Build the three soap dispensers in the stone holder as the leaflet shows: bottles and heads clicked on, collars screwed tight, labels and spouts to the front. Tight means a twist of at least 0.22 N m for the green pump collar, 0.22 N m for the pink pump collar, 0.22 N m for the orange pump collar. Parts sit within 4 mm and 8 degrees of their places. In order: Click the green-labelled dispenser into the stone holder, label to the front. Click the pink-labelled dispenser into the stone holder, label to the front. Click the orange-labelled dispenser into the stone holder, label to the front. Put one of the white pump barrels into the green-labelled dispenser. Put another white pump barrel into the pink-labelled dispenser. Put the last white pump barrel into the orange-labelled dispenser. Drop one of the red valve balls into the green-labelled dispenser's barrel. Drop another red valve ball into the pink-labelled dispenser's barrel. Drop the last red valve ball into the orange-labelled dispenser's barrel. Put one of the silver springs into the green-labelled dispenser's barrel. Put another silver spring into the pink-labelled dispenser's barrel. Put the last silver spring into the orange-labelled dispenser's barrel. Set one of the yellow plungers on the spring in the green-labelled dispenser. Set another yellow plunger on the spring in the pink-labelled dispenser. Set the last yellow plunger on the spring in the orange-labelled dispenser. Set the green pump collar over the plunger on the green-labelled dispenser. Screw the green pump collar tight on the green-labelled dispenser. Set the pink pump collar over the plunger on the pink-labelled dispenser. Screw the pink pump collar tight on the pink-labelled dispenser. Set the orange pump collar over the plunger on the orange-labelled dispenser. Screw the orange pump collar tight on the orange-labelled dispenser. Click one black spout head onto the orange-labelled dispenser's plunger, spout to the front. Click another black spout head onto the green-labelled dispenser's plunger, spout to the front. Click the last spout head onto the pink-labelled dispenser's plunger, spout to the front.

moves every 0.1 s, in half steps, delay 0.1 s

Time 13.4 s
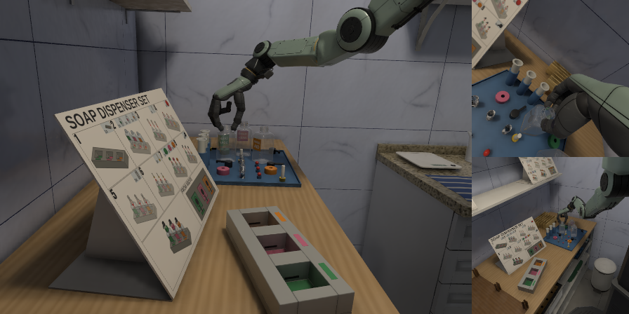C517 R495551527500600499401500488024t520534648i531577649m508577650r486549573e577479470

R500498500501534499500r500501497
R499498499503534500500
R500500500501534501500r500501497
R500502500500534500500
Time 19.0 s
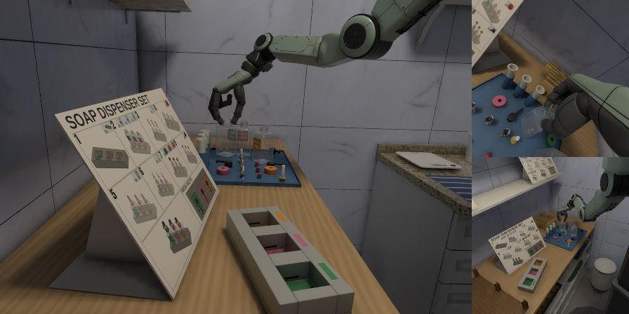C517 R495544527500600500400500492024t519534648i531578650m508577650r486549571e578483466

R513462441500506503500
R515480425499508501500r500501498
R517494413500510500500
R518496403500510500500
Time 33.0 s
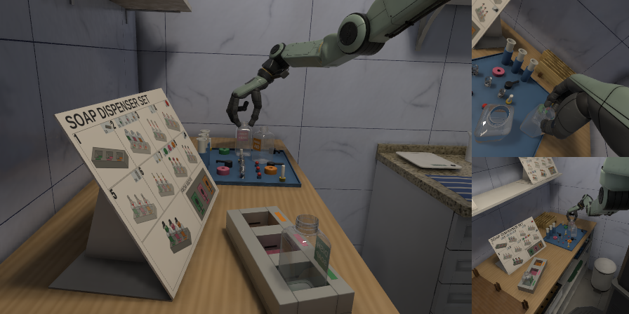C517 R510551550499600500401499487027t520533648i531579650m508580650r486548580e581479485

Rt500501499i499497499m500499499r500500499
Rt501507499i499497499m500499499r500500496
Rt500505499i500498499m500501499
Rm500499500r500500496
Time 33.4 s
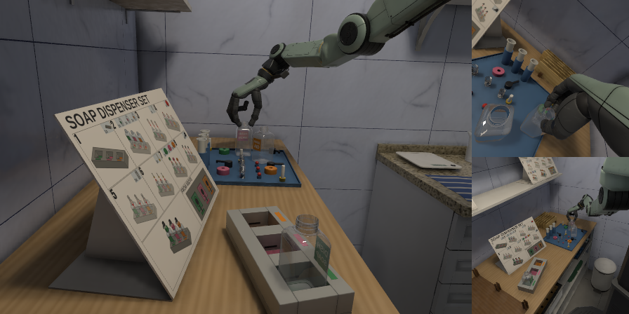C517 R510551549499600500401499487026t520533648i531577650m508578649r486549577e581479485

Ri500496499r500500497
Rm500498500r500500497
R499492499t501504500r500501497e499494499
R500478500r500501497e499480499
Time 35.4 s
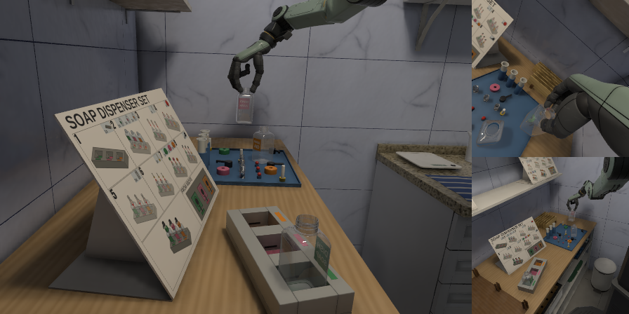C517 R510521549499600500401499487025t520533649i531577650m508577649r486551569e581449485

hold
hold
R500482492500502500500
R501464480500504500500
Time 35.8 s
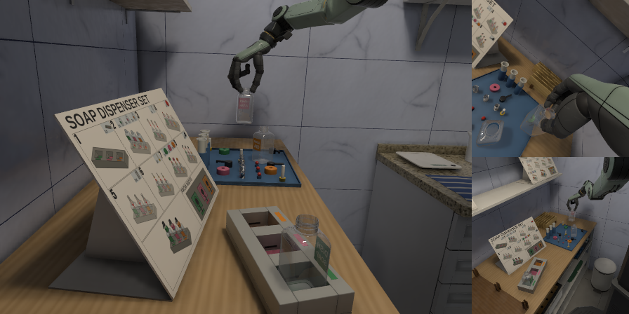C517 R510521549499600500401499487025t520533649i531577650m508577649r486551569e581450485

R501468469500506500500t501507498r500501499
R504486455499510499500t501508498
R504500444497514500500r500501499
R505506438499514501500
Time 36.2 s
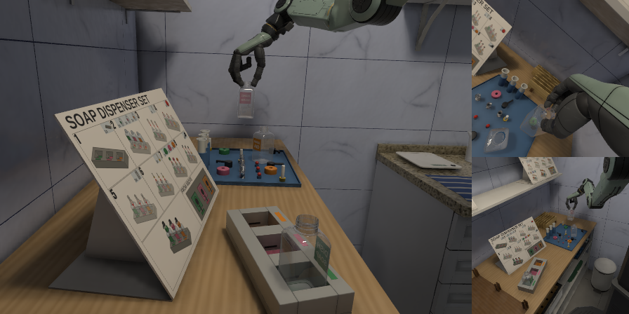C517 R510516541499600500400499494024t520534648i531577650m508578649r486551568e584461477

R505506429499514501500
R505506421497516500500
R507510414497518500500
R506512404497522500500
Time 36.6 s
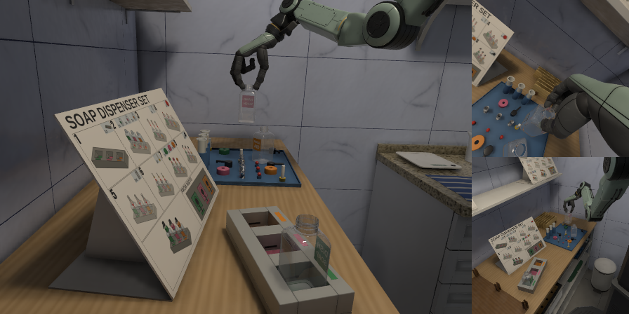C517 R512517525498600499400498506024t520534648i531577650m508578649r486552568e589476462

R507512397497524500500
R507510394497524500500
R509510393496522498500
R509510393496522498500
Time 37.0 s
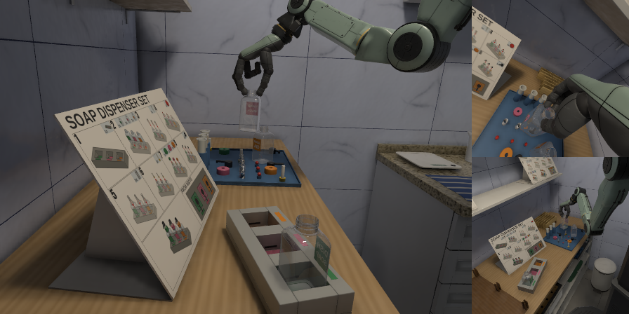C517 R513519503498600498403498524024t520534648i531577650m508578649r486552568e597488442

R507512394497522500500
R507512394497524500500
R506512393497524500500
R506510393494522500500
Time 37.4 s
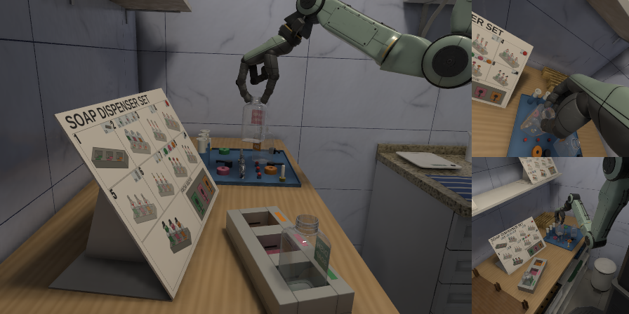C517 R515522479497600497409499541024t520534648i531577650m508578649r486552568e607495424

R507510394494522500500
R507512394496524498500
R507512394497524500500
R507510397497522500500
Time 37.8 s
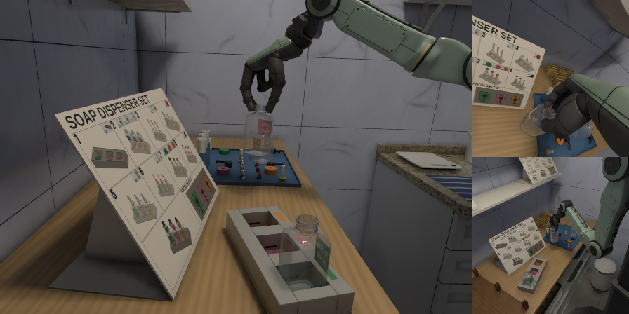C517 R516524455497600495418500557024t520534648i531577650m508578649r486552568e618497412

R507510400496522498500
R506510401494522500500
R507510403494520500500
R507510403496520498500
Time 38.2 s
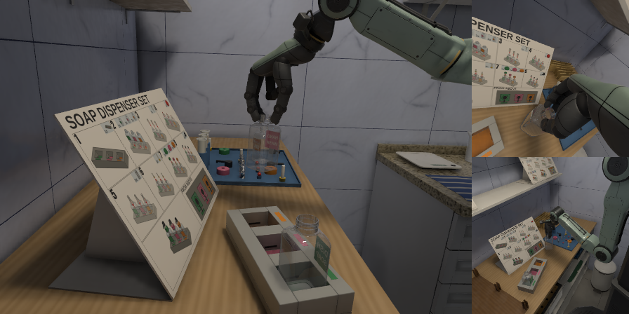C517 R518526433495600494428501570024t520534648i531577650m508578649r486552568e626497409

R507510403496522498500
R506510401496522498500
R506512401494522497500
R506512398494522497500
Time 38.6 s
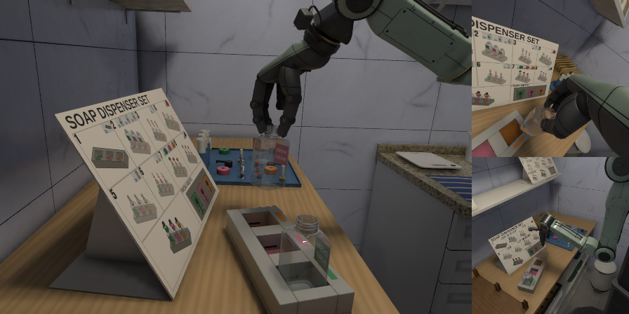C517 R520528411494600493441502581024t520534648i531577650m508578649r486552568e625497410

R506510395494522497500
R506512395494522497500
R506518401494522497500
R503526428494516497500
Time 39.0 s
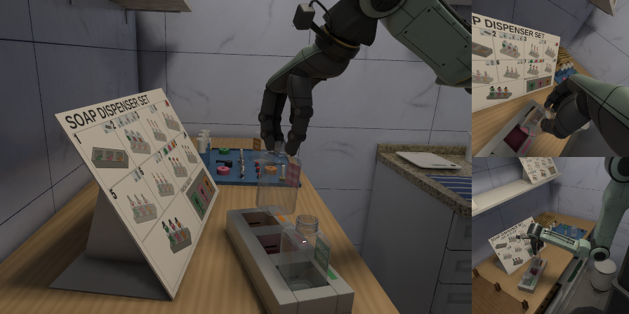C517 R521531389493599491456505590024t520534648i531577650m508578649r486552568e617497406

R501536463496508498500
R500530489
R501512499497500497500
hold
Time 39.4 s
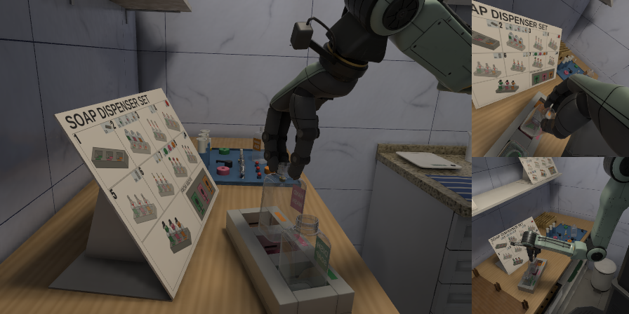C517 R522537381493599490461506592024t520534648i531577650m508578649r486552568e614497403

hold
R497506500500504500500
R496510501499508499500
R497512503499510499500
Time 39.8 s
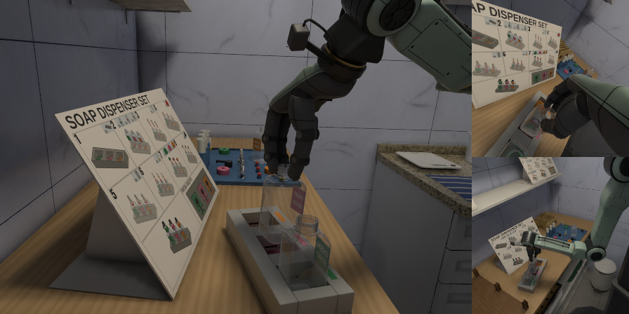C517 R522538381494599490464507593025t520534648i531577650m508578649r486552568e613496403

R497512503499510499500
R500510503
R500508503
R503506506
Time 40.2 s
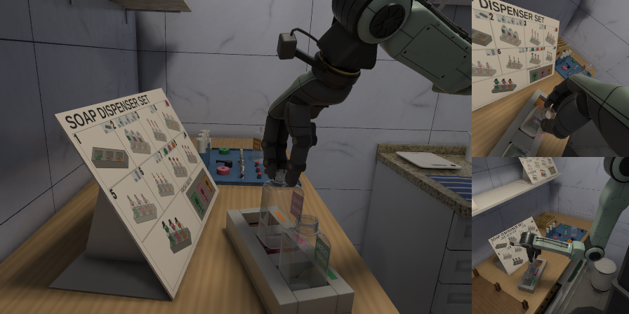C517 R521540382495599489469508595025t520534648i531577650m508578649r486552568e611496402

R505506509
R503506503504500499500
R496510493509500495500
R489512480514500492500
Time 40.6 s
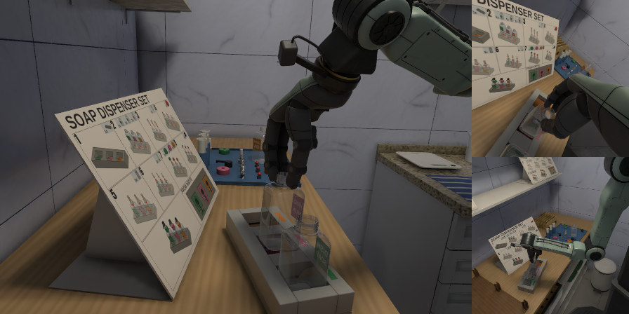C517 R522542383495600491469507595025t520534648i531577650m508578650r486552568e612496403

R485512476516500491500
R489508483510500493500
R497502494
hold
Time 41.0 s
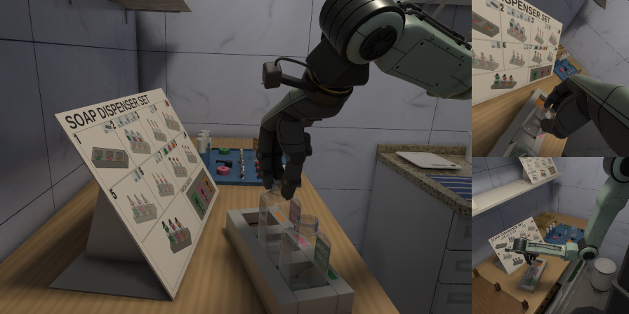C517 R519544379501600500469500595025t520534648i531577650m508578650r486552568e605495398

hold
hold
hold
R499512499t501515496i499493499m500494498r500499501
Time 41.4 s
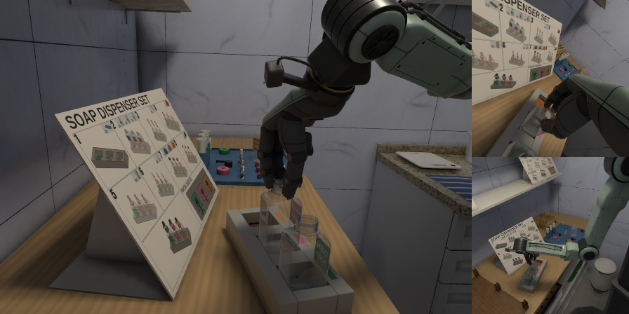C517 R520544379501600500469500595025t520534648i531577650m508578650r486552568e605495398

R500522500t502525492i498487497m500489496
R501526501t502531489i498484495m499486494
R501524501r500500499
R500520500t503530489i497484495m499485494r500501499
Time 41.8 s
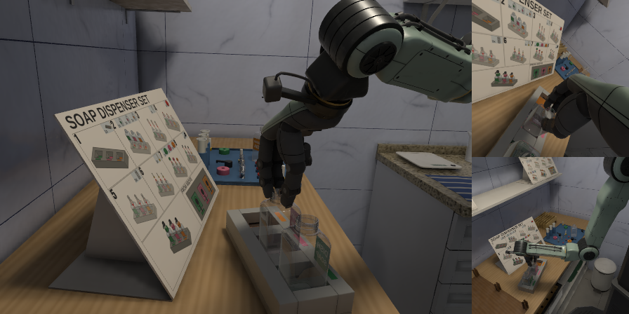C517 R520549379501600500469500595022t520536648i532576650m507577649r486551569e605495398

R500518500
R500524500500500500500
R501530501t503529490i497483495
R501534501
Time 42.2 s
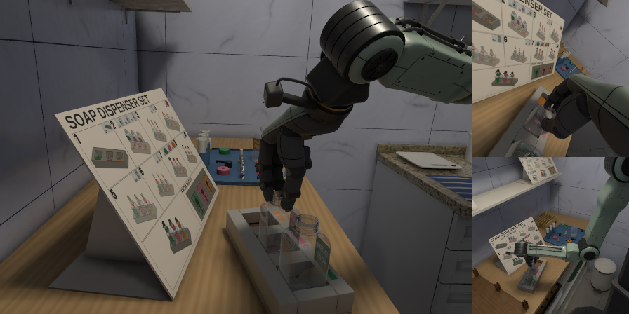C517 R520549379499600500469500595022t519535648i531575650m507577648r486552568e605495398

R500538500
R500538500
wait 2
R501528501t502516496i499492498m501493499
R501516501t500501500i500500501m500499500
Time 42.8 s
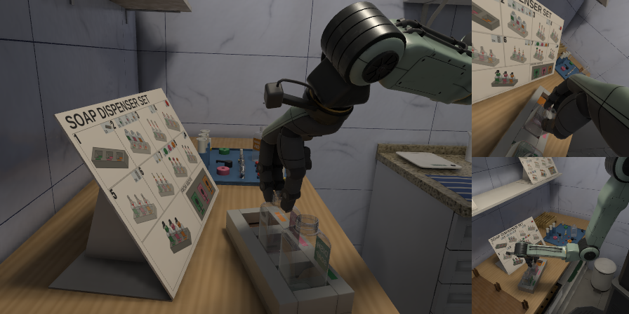C517 R520550379499600500469499595022t519535648i531574650m506576648r486552568e605495397

R501508501t500499500i500501500m500501500
R500500500
Rt500500499i500501499m500501500
R501498501m500501500
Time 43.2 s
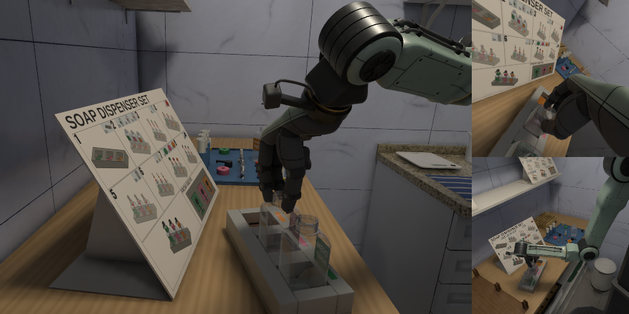C517 R520550379500600500469500595026t519532648i531576650m506578648r486552568e605495398

R501498501t500496500i499505500m500505500r500500501
Rt500492500i499512499m501510501r500498505
Rt501493501i499511500r500497508
Rt501497501i500505500m501504501r500497508
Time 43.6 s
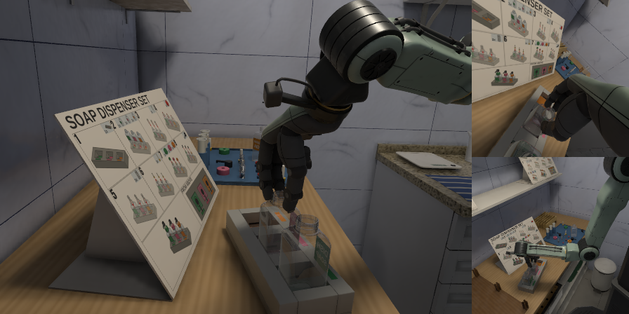C517 R520549379500600500469500595035t518528648i530582650m507583648r486551570e606495398

R500494500m501500501r500499506
R500472500
R500450506r500500502
R502446534
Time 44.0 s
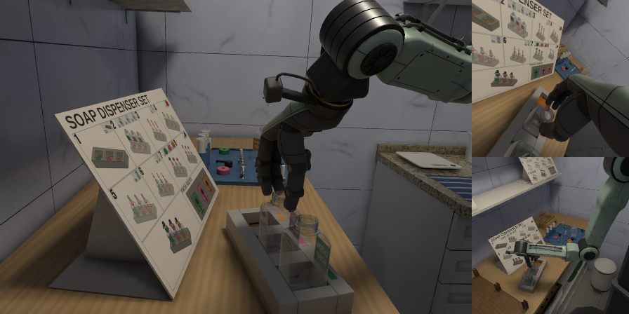C517 R520547379500600500469500595043t519525649i530587650m508587650r486548578e606495398

R504454568500502500500
R506474594
R506492605
R505502608
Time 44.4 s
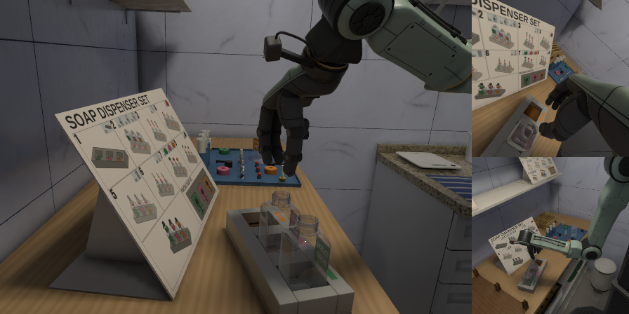C517 R520537392500600499470501595043t519525649i530587650m508587650r486548579e609496402

R505502608503502500500
R505502608
R505502608501502501500
R505502608501502501500
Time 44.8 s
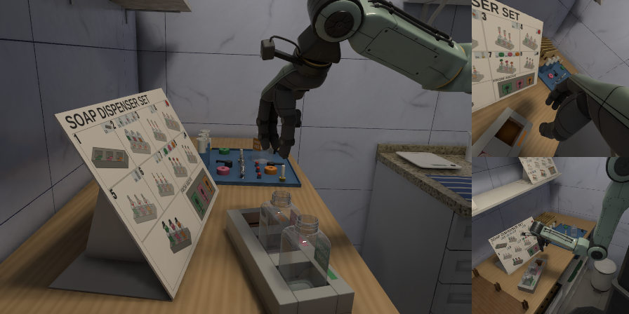C517 R522537416501600499470501596042t519525649i530587650m508587650r486548579e616497408

R507502609
R505502608503502500500
R504500609
R504500609501502501500
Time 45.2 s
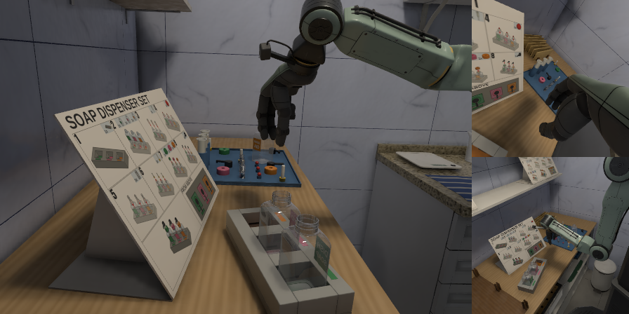C517 R523537439501600499472501596042t519525649i530587650m508587650r486548579e619497409

R505502608501504501500
R505502608
R504500609
R504500609504502502500
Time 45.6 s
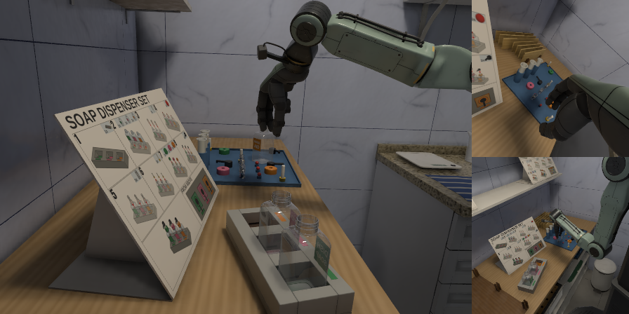C517 R524537463500600499473501596042t519525649i530587650m508587650r486548579e617497411

R504502609
R505502608503502500500
R504500609
R504500609
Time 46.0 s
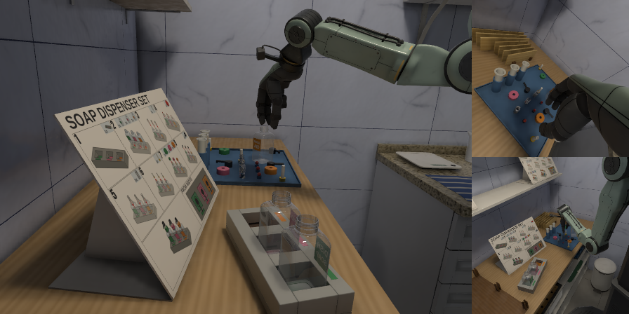C517 R525537487500600499474501597042t519525649i530587650m508587650r486548579e610496417

R505500611503502500500
R505500608
R505502608501502501500
R504508603
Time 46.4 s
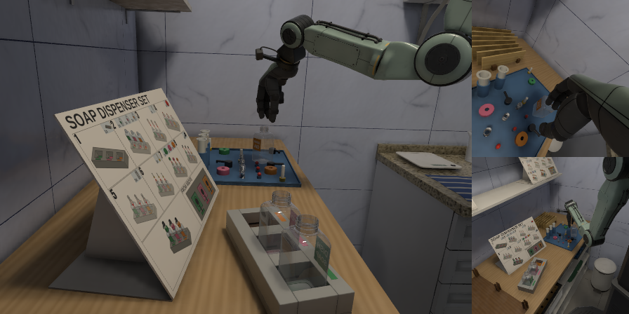C517 R527537510500600500475500597042t519525649i530587650m508587650r486548579e603493427

R503514593501502501500
R501526559
R499536525503502500500
R500526506
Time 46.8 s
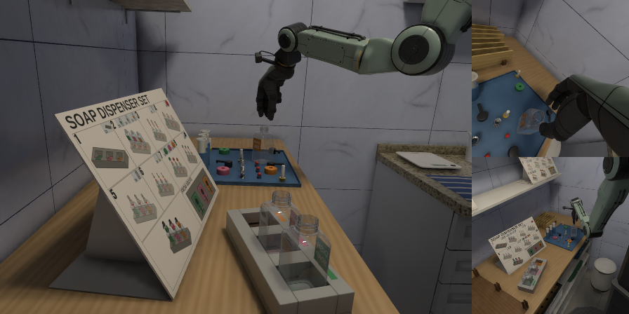C517 R528540529500600499476501597042t519525649i530587650m508587650r486548579e597490438

R499508499
hold
hold
R496516498
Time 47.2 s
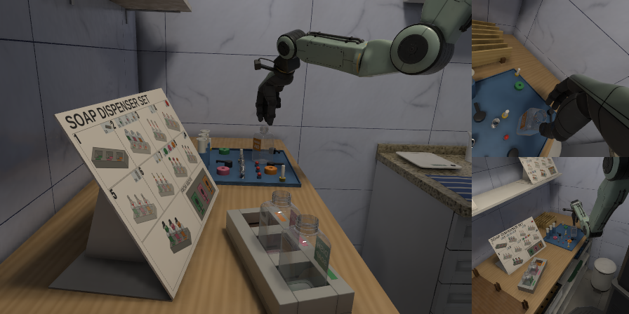C517 R528544530500600501477499597042t519525649i530587650m508587650r486548579e597489438

R490530495t500502500i500499500m500499500
R492534497t500506500i500495500m500495500
R496528498t500509500i500492500m500492500
R499516499t500505500i500490500
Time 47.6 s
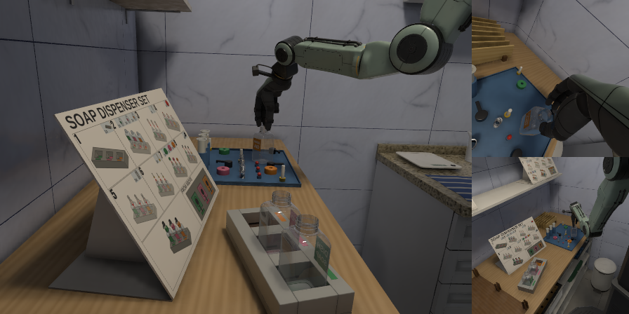C517 R526549530500600501477500597039t520528649i530585650m508585650r486548579e596489438

Rt500504500i500495500m500495500
Rt500501500i501500500m500501500
Rt500505498i500500499m500499499r500500499
Ri500499499r500500496
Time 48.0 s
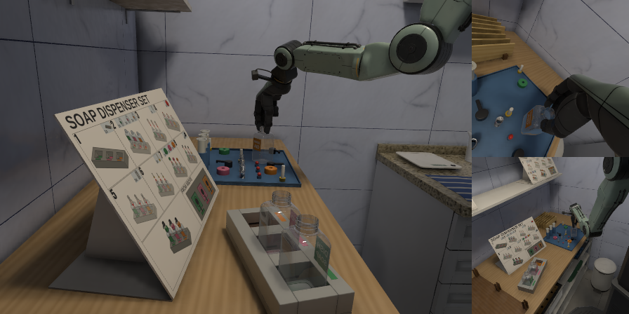C517 R526551529500600501477499597027t520533649i531579650m508579650r486548579e596489438

Rt500505499i499496500m500497500
Ri499496500r500500496
Rr500500497
R500496500r500501497
